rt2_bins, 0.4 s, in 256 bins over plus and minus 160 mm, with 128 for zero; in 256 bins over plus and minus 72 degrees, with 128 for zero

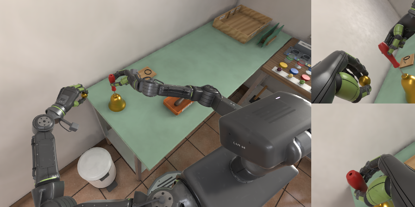R 642 134 206, 43 78 -45, 87 -49 0, 21, tips 15 27 125, 24 64 126, 6 63 125, -10 43 56, -22 42 51. L 614 288 211, 45 -50 -74, -50 54 -68, 18, tips 14 -30 124, 21 -63 125, 3 -63 125, -13 -57 122, -28 -59 109. Base. Camera 56 288 855, 47 -34 -82, -51 -86 7

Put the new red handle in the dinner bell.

0 128 128 99 128 128 128 239 128 128 128 128 128 128 128 128 128 128 128 128 128 128 128 128 128 128 128 128 128 249 128 128 128 128 128 128 128 128 128 128 128 128 128 128 128 128 128 128
